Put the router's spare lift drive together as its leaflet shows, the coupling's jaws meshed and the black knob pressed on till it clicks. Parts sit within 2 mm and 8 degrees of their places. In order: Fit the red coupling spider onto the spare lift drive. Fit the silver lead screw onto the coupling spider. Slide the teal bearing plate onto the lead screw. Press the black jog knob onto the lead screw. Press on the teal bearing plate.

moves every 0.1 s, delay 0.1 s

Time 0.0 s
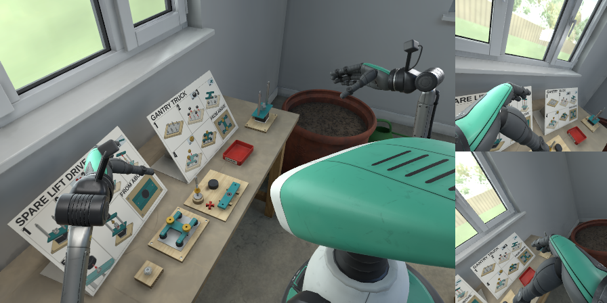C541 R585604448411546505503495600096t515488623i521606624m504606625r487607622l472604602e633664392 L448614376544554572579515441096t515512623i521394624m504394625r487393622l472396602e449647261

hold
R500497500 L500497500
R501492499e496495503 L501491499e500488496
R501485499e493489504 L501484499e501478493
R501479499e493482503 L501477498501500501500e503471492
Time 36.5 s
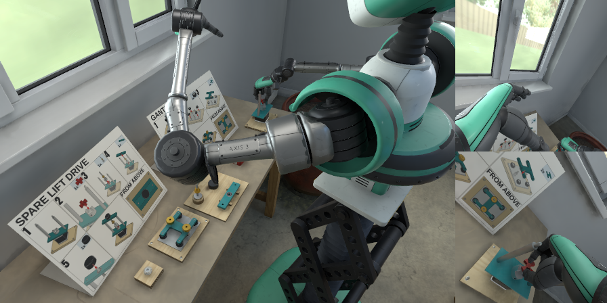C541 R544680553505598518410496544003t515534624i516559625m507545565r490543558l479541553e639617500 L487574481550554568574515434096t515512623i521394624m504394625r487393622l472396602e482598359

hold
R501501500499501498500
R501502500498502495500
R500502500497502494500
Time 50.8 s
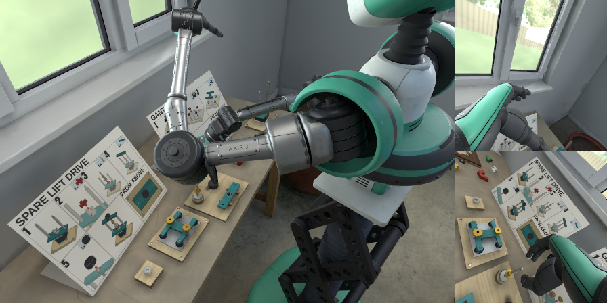C541 R477673427494600504402494483034t515522624i523571625m506572626r490540566l479539560e579622468 L487574480550554568574515434096t515512623i521394624m504394625r487393622l472396602e482598359

hold
hold
R500509499e498498500
R500518499e497497500
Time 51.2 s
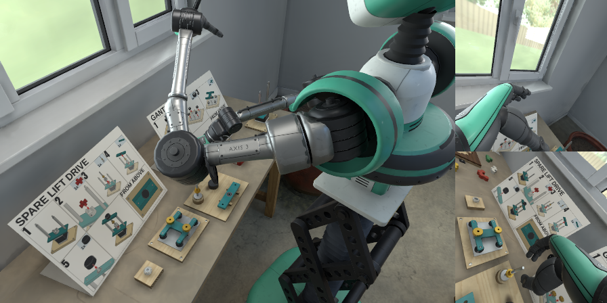C541 R477674427493600503402494483034t515522624i523571625m506572626r490540566l479539560e579621469 L487574480550554568574515434096t515512623i521394624m504394625r487393622l472396602e482598359

R500524499500501500500e498500496
R500525499
R500526499
R500524500
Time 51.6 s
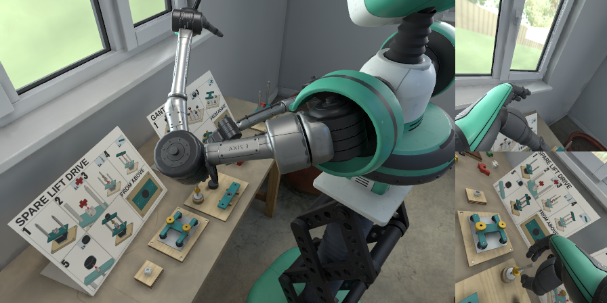C541 R477684427494600503401494484034t515522624i523571625m506572626r490540566l479539560e578622467 L487574481550554568574515434096t515512623i521394624m504394625r487393622l472396602e482598359

R500520500
R500515500
R500508500
hold
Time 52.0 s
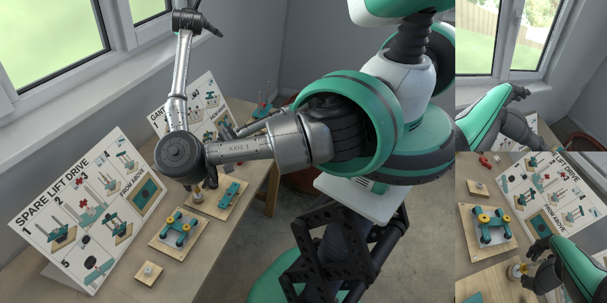C541 R477692427493600503401494484034t515522624i523571625m506572626r490540566l479539560e578624464 L487574480550554568574515434096t515512623i521394624m504394625r487393622l472396602e482598359

R501500500
hold
Rt500502500i500498500m500497499
Rt500504500i500496500m500494499
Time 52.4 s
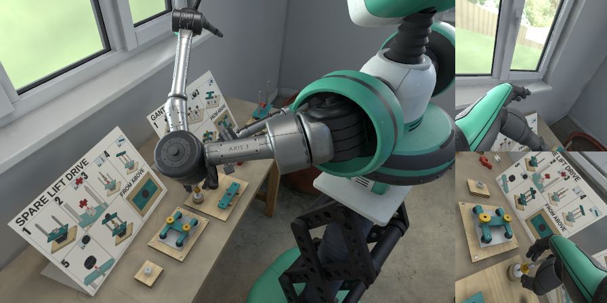C541 R477692427493600503401494484034t515522624i523571625m506572626r490540566l479539560e579624463 L487574480550554568574515434096t515512623i521394624m504394625r487393622l472396602e482598359

Ri500496500m500495500
Rt500504500i500496500m500496500
Ri500496500m500496500
Rt500503500i500496500m500495500
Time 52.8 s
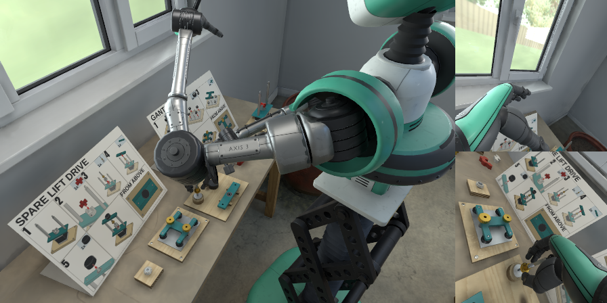C541 R477692427493600503401494484024t515527624i523566625m506565625r490540566l479539560e579624463 L487574480550554568574515434096t515512623i521394624m504394625r487393622l472396602e482598359

Rt500503500i500496500m500496500
Rt500503500i500496500m500495500
Rt500503500i500496500m500495500
Rt500503500i500495500m500495500
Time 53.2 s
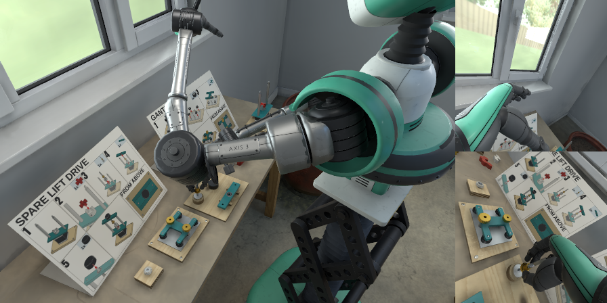C541 R477692427493600503401494484015t515530624i524561625m506559625r490540566l479539560e579624463 L487574480550554568574515434096t515512623i521394624m504394625r487393622l472396602e482598359

Rt500504500i500495500m500495500
Rt500504500i500495500m500495500
Rt500502500i500495500m500495500
Ri500499499m500499499
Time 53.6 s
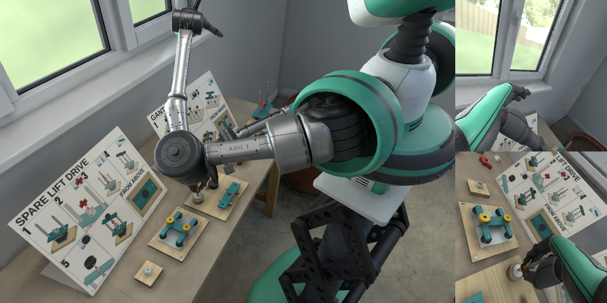C541 R477692427493600503401494484007t515533624i524556626m507554626r490540566l479539560e579624463 L487574480550554568574515434096t515512623i521394624m504394625r487393622l472396602e482598359

Rt500506498i499498499m499498498r500500498l500500499
Rt500508498i499498499r500500497l501500497
Rt500508498i499496499m500496499r500500497
Rr500500497l501500497
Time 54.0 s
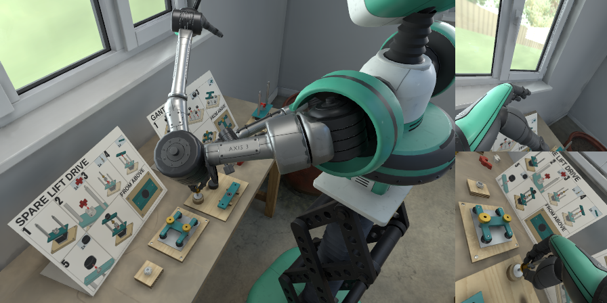C541 R477692427493600503401494484006t515534624i524556626m506554625r490540564l479539558e579624463 L487574481550554568574515434096t515512623i521394624m504394625r487393622l472396602e482598359

Rt501505499r500500497
Rr500500497l500500498
Rt500506498i499497499r500501498l500501498
R500499500m499498498
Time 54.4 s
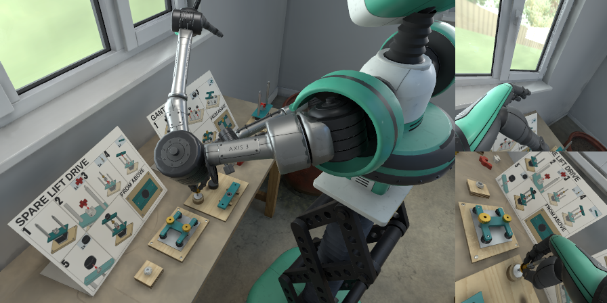C541 R477692427493600503401494484005t516534624i524555626m507553626r490540560l479539555e579624463 L487574480550554568574515434096t515512623i521394624m504394625r487393622l472396602e482598359

R500493500
R500485500500500499500r500501499l500501499
R500480499t500505499m500498499
R499480500500500498500i500497499
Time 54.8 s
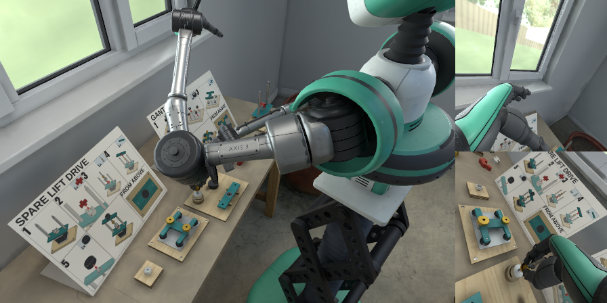C541 R477688427494600504401495484005t515534624i523555626m506553625r490541559l478541553e578624464 L487574480550554568574514434096t515512623i521394624m504394625r487393622l472396602e482598359

R499482500500500498500
R499486499t501507498m500497499
R500492499500500499500t501508498i499496499m500496499r500501499
hold
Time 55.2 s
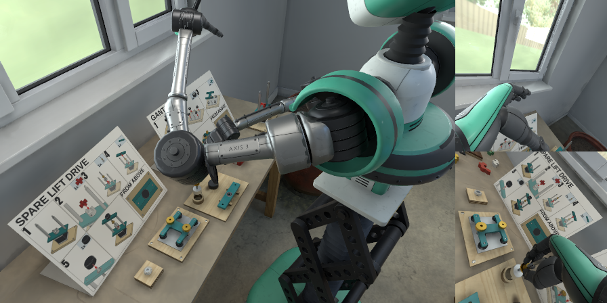C541 R477682426496600503401496484005t515534624i524555626m506553625r490541559l478541553e577621466 L487574480550554568574515434096t515512623i521394624m504394625r487393622l472396602e482598359

Rl500500499
Ri499495498
R500499501e498496503
R503493506500501500500e500493511
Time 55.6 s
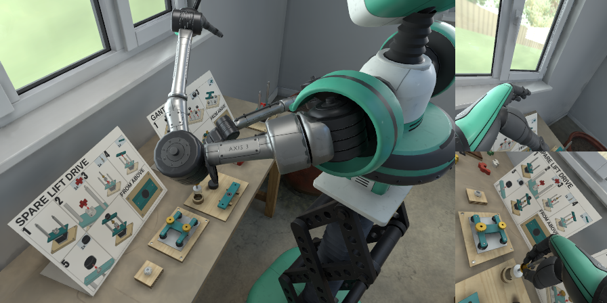C541 R476682427496600503401497484005t515534624i524555626m506553626r490542558l478541552e577621466 L487574481550554568574515434096t515512623i521394624m504394625r487393622l472396602e482598359

R508487513500502502500e507494520
R515483525499504507500
R521484534499506511500
R524486538498507515500
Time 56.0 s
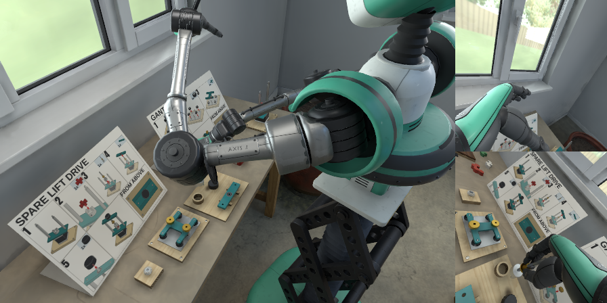C541 R480676434490599503401490488005t515534624i524555626m506553626r490542558l478541552e581620474 L486574480550554568574515434096t515512623i521394624m504394625r487393622l472396602e482598359

R524487537498507517500
R524487537499508518500
R524486538500508517500
R525485542501508513500e547507516
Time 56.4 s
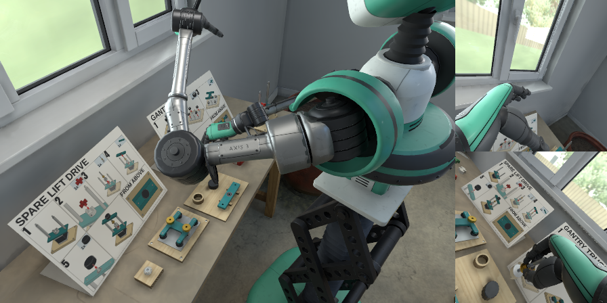C541 R489670450467594504406467499005t515534624i524555626m506553626r490542558l478541552e601626486 L487574481550554568574514434096t515512623i521394624m504394625r487393622l472396602e482598359

R526484545501509509500e542499516
R526483546501509505500e537494516
R526484546500509501500e532490515
R525484546500510499500e529486515
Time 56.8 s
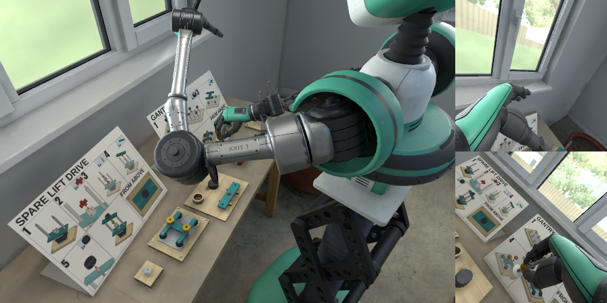C541 R500663468457590510411456510005t515534624i524555626m506553626r490542558l478541552e619626493 L487574481550554568574515434096t515512623i521394624m504394625r487393622l472396602e482598359

R524483546501510499500e527484514
R525483545501510499500e527483512
R525482546501510499500e527482511
R525482546501509499500e526481510
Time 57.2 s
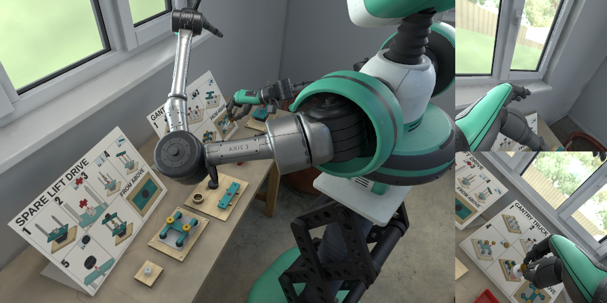C541 R510657488460590517412457522005t515534624i524555626m506553626r490542558l478541552e631620499 L487574481550554568574514434096t515512623i521394624m504394625r487393622l472396602e482598359

R525483546501509499500e525482508
R525483545501510499500e524482506
R525482545501510499500e523481505
R525482546500510499500e521480505
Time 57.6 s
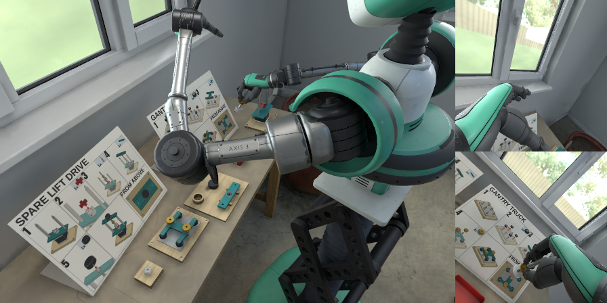C541 R521649507464590523416458534005t515534624i524555626m506553626r490542558l478541552e641613502 L487574481550554568574514434096t515512623i521394624m504394625r487393622l472396602e482598359

R525483546499509498500
R524483546498509495500
R524483546497510493500
R524486547497510494500
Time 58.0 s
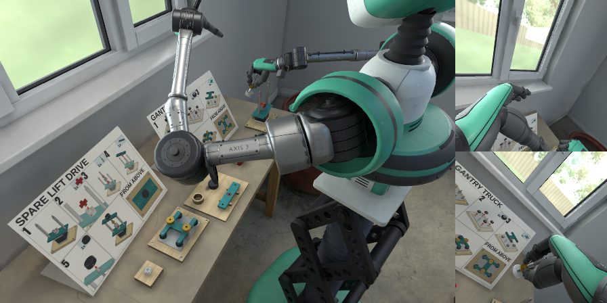C541 R533641529473593526420464547005t515534624i524555626m506553626r490542558l478541552e650603505 L487574481550554568574515434096t515512623i521394624m504394625r487393622l472396602e482598359

R525492547497509496500
R523507543495509495500
R519521538492508492500
R512534528490505490500
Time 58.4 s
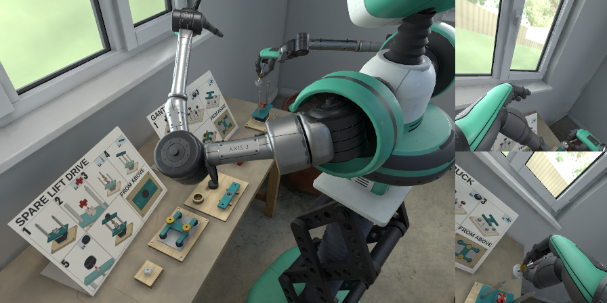C541 R541642545482596523424472558005t515534624i524555626m506553626r490542558l478541552e653599505 L487574480550554568574515434096t515512623i521394624m504394625r487393622l472396602e482598359

R507539519489504490500e483504503
R504538512491503492500
R503531509494502495500
R503526505497501497500
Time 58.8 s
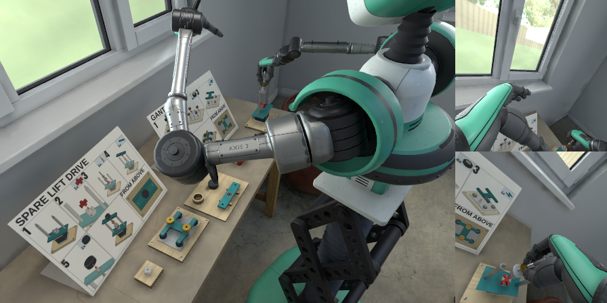C541 R545658553495599509425490565005t515534624i524555626m506553626r490542558l478541552e646601506 L487574481550554568574514434096t515512623i521394624m504394625r487393622l472396602e482598359

R502518502
R501510500
hold
hold
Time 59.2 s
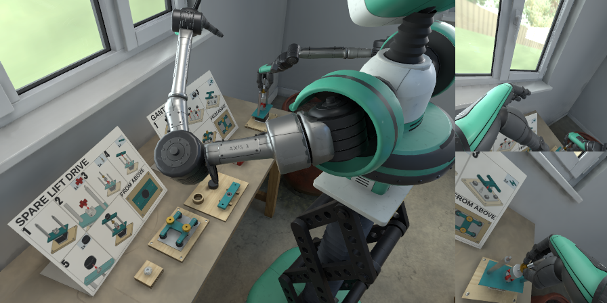C541 R546665554497600508425493566005t515534624i524555626m506553626r490542558l478541552e644604505 L487574481550554568574515434096t515512623i521394624m504394625r487393622l472396602e482598359

hold
R500499500
hold
R500501500500499499500
R501502499501499499500
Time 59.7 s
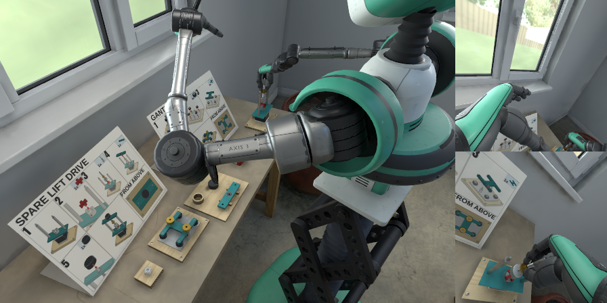C541 R546665554497600508425493565005t515534624i524555626m506553626r490542558l478541552e644604505 L487574481550554568574515434096t515512623i521394624m504394625r487393622l472396602e482598359

R501503499501499499500
R502504499501499499500
R501503500
R501503500500500499500
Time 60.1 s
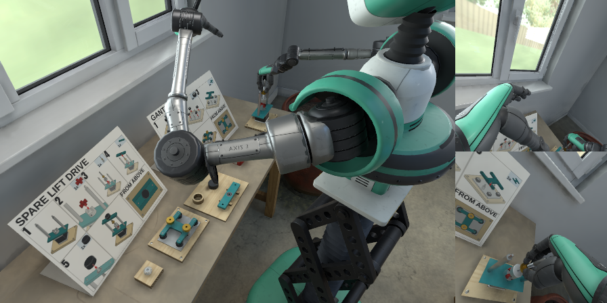C541 R546666553499600509423493564005t515534624i524555626m506553626r490542558l478541552e644604505 L487574481550554568574515434096t515512623i521394624m504394625r487393622l472396602e482598359

R500502500
R500502500
R500503500
R500504499
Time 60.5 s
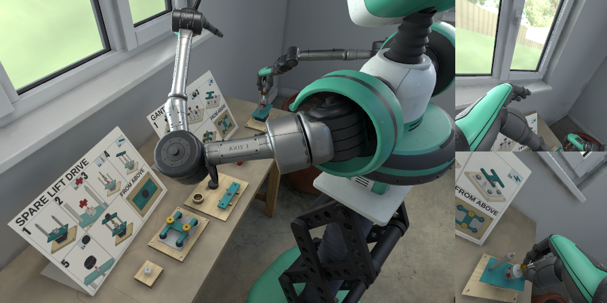C541 R546667554500600509424494564005t515534624i524555626m506553626r490542558l478541552e643605505 L487574481550554568574514434096t515512623i521394624m504394625r487393622l472396602e482598359

R500503499
R500503500
R500503500
R500503499
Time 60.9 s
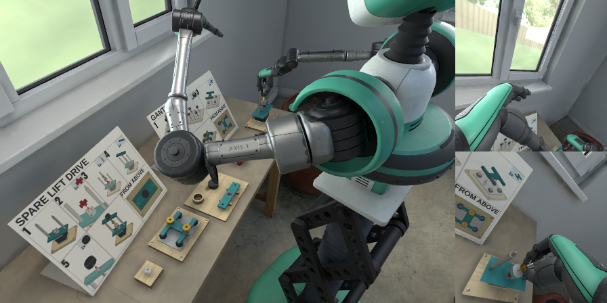C541 R546669554500600509424494564005t515534624i524555626m506553626r490542558l478541552e643605505 L487574481550554568574515434096t515512623i521394624m504394625r487393622l472396602e482598359

R500502500
R500501500
hold
hold
Rt500504499i499498499m500498499
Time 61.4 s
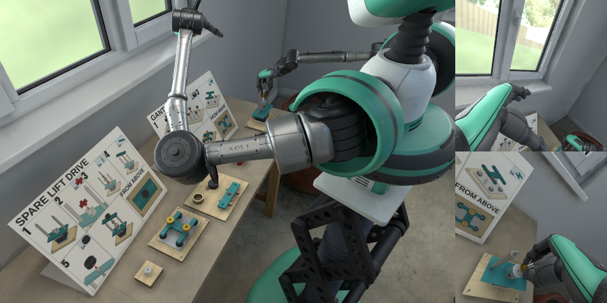C541 R546670553500600509424494564005t515534624i524555626m506553626r490542558l478541552e643606505 L487574481550554568574515434096t515512623i521394624m504394625r487393622l472396602e482598359

Rt501500500i500500501m500499500
Rt500499500i500501500m500501500
Rt500499500i500502500m500502500
Rt500498500i500503500m500503500
Rt500497500i500503500m500503500
Rt500492500i500509500m500512500r500499502l500499502
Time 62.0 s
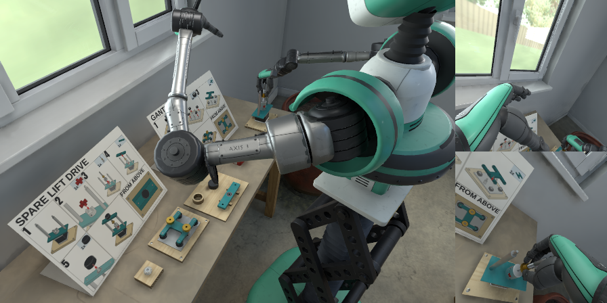C541 R546670553500600509424494564010t515531625i524558626m506556626r490542558l478541552e643606505 L487574481550554568574515434096t515512623i521394624m504394625r487393622l472396602e482598359

R500498500t500488500i500513500m500516500r500498503l501498503
R500489500t500485500i500515500m500517500r500497504l501498503
R500477499t500488500i500514500m500514500r500498503l501498503
R499464496501500501500t500494500r500500502l500500502
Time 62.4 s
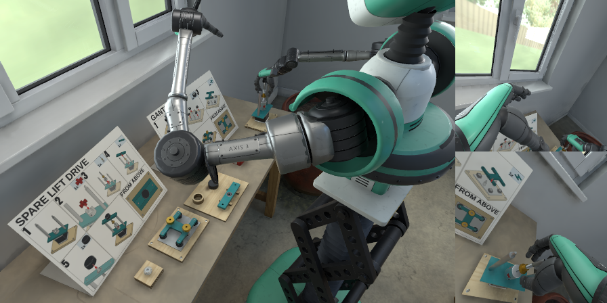C541 R546667553499600509424494564041t515517625i524573626m506574626r490539562l479539555e643605505 L487574481550554568574514434096t515512623i521394624m504394625r487393622l472396602e482598359

R498458490503500502500t500499500r500500502l500500502
R494465476505499504500r500500502
R489478462507498506500r500500502l500500502
R486496453509497509500e512504496
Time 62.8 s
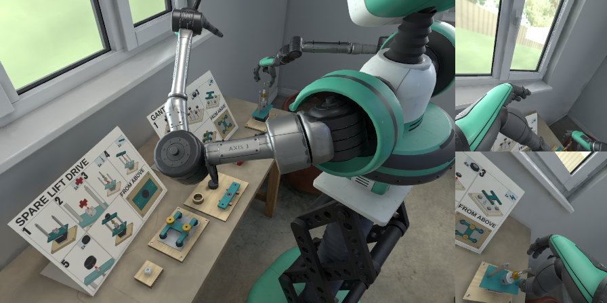C541 R544653547495599514423487563051t515514625i524579626m506580626r490539564l479539558e647601506 L487574481550554568574515434096t515512623i521394624m504394625r487393622l472396602e482598359

R486509451509497512500r500501501e510510494
R486516450507496514500r500501501
R486517450505496515500
R485517450503496512500
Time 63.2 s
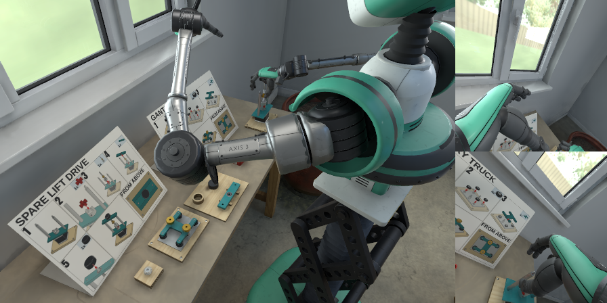C541 R538656527477594525425467557051t515514625i524580626m506580626r490540566l478539559e651605503 L487574480550554568574514434096t515512623i521394624m504394625r487393622l472396602e482598359

R485517451500497509500
R484517452498497505500
R484517451497496503500e484521493
R483517451497496502500e482520493
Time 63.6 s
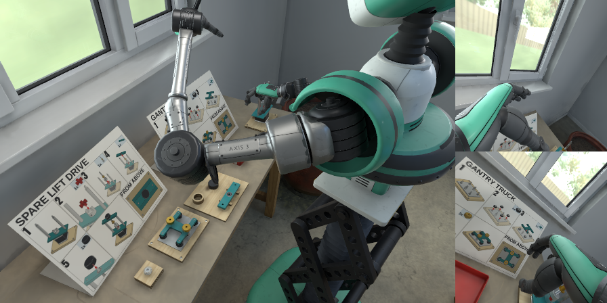C541 R531663507466591524426458553051t515514625i524580626m506580626r490540566l478539559e649616499 L487574480550554568574515434096t515512623i521394624m504394625r487393622l472396602e482598359

R484516452496497501500
R484516452496497501500
R484516452496496501500
R484517452496496501500
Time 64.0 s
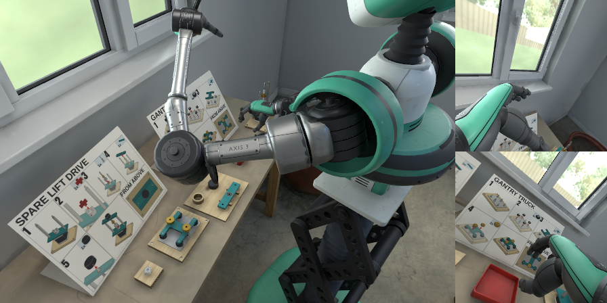C541 R524670486463591517425460552051t515514625i524580626m506580626r490540566l478539559e641625495 L487574481550554568574515434096t515512623i521394624m504394625r487393622l472396602e482598359

R484516452496497501500e478521483
R483516451497497499500e473519482
R483515452499498495500e468518481
R483514454501498490500
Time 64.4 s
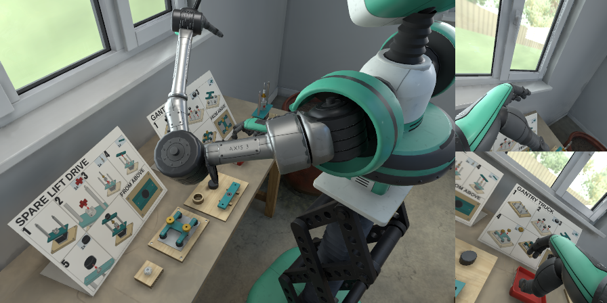C541 R517677466463592511422463550051t515514625i524580626m506580626r490540566l478539559e632634487 L487574481550554568574515434096t515512623i521394624m504394625r487393622l472396602e482598359

R484513458503499485500
R485511463504500483500
R487509468505500482500
R488508471507500482500
